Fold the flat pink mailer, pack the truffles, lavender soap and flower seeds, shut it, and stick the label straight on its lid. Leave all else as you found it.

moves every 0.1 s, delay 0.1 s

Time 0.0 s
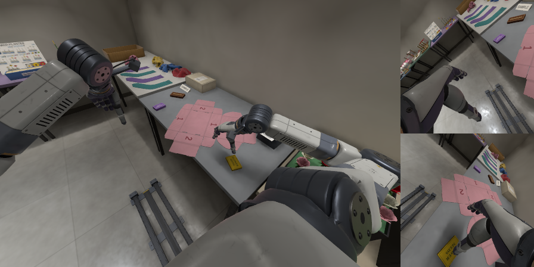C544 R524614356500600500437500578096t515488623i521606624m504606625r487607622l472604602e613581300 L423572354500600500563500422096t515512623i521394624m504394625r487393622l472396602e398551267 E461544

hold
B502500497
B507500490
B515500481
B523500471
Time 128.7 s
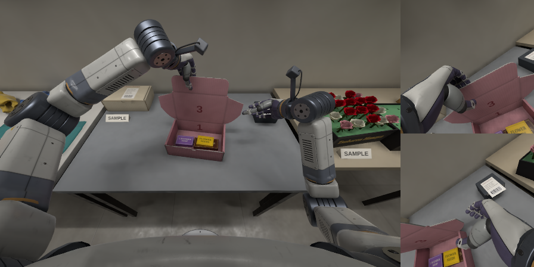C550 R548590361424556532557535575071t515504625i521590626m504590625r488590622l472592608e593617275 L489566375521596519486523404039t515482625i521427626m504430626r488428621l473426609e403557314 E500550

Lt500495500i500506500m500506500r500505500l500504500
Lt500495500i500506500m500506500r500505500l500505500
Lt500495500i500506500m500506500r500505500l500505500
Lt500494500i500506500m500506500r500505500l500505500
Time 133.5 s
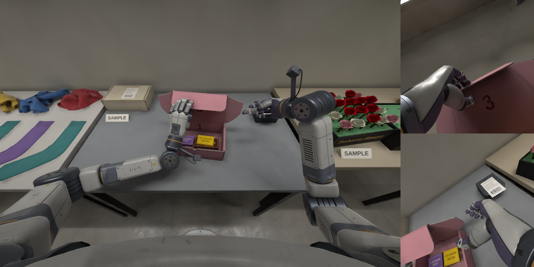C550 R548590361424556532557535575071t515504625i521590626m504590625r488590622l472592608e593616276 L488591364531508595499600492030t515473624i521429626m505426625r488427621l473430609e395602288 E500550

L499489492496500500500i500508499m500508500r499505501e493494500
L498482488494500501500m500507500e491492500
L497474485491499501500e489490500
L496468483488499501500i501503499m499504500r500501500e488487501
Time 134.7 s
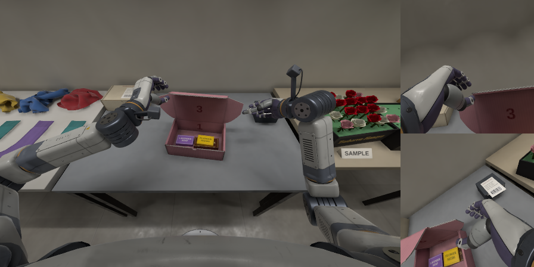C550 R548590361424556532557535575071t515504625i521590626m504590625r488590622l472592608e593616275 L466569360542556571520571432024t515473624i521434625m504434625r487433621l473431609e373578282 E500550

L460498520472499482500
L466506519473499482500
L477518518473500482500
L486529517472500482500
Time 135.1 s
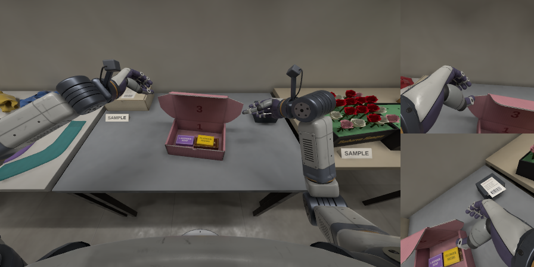C550 R548590361424556532557535575071t515504625i521590626m504590625r488590622l472592608e593616276 L450569368558567546534531411024t515473624i521434625m504434625r487433621l473431609e366566275 E500550

L492537516472500483500
L494540515473500483500
L495536513477500485500
L496527510483500489500
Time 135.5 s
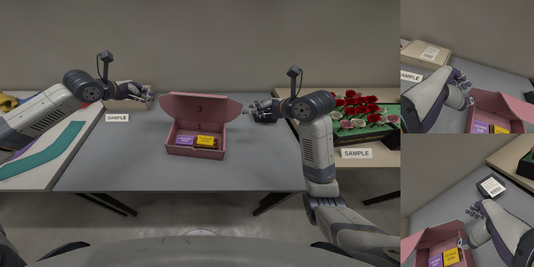C550 R548590361424556532557535575071t515504625i521590626m504590625r488590622l472592608e593616275 L445585375578561516536479409024t515473624i521434625m504434625r487433621l473431609e368567277 E500550

L498515505490500494500
hold
L500500500
hold
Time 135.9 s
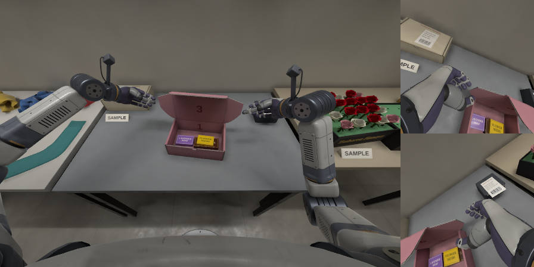C550 R548590361424556532557535575071t515504625i521590626m504590625r488590622l472592608e593616276 L445590376582556509533465412024t515473624i521434625m504434625r487433621l473431609e370569280 E500550

Li500499500
Lt514495500i500490501m500495502r500499500
Lt539476492i502463497m499478505r499488502l498495501
Lt550457477i504440485m499446499r497460500l494483499
Lt536443462i505441476m500425479r496436486l490463490
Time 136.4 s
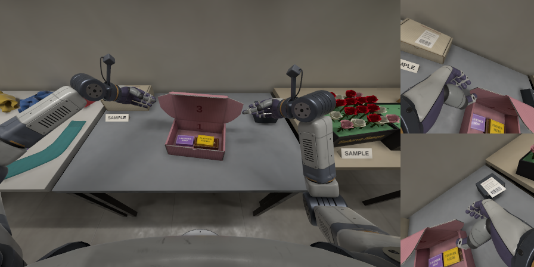C550 R548590361424556532557535575071t515504625i521590626m504590625r488590622l472592608e593616276 L445590377582556509533466412028t531467624i522421626m504427628r487430622l472430609e370569280 E500550

Lt503442455i503462478m501438473r496440476l490456480
Lt490462470i502483486r498465479l493465479
Lt488481484i501492492m500489490
Lt493494496i500495494m500497496r500494494l499493492
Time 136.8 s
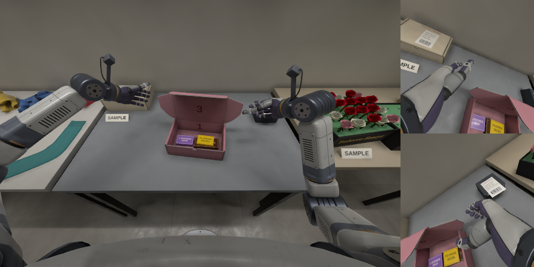C550 R548590361424556532557535575071t515504625i521590626m504590625r488590622l472592608e593616275 L445590377582556509533466412031t562401578i526362602m504350606r482362604l461384593e370569280 E500550

Lt496499500i500497496
Rt517507501i500509498m500504500 Lm500499499
Rt544533494i502522494m500515500r499510499l499503499 Lt499500500r500498499
Rt556558478i504539483m500540494r498525495l496510496 Lr500499499
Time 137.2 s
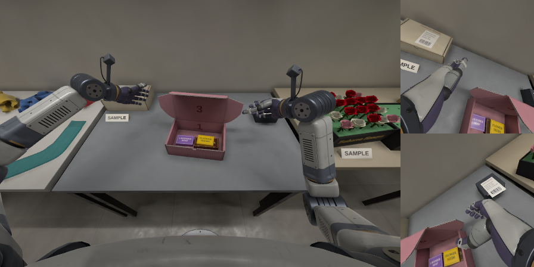C550 R548590361424556532557535575071t518505625i521591625m504591625r488590622l472592608e593616276 L445590377582556509533466412029t555396575i527357597m504347602r482356598l460378585e370569280 E500550

Rt538575460i505542475m500549485r496545483l491521487 Lt501500500l500500501
Rt500572455i503530479m501540482r496539482l490526480 Lr500499498
Rt485546469i502514489m501521486l492519484 Lr500498497
Rt483522486i501505495m500510491r499510491 Lr500497497
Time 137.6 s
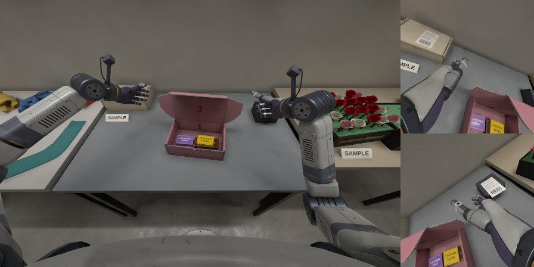C550 R548590361424556532557535575043t575580589i526638603m504640613r484633609l465610598e593616276 L445590377582556509533466412029t556396574i527357597m504347602r482357601l460377585e370569280 E500550

Rt490507496i500502497m500507493r499506493
R499500501500500501500t495503499m500505495l499503496 L501500501500500499500r500497497
R494501508502500506500l499504495 L507501505500500494500r500498497l500500499
R487501515504499512500r500501499l499504495 L516502510500500487500e505507505
